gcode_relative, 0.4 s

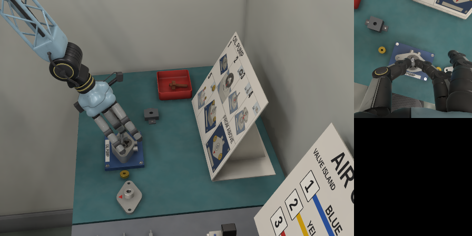R 696 -1 107, 46 1 -89, 10 -99 4, 5, tips 0 -16 175, 30 95 176, 0 13 178, -30 105 172. Camera 537 -1343 1091, 20 79 -58, 96 -27 -3

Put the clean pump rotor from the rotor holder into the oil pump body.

G91 G1 X0.1 Y0.3 Z-1.1 A0.0 B0.0 C0.0 S0.0
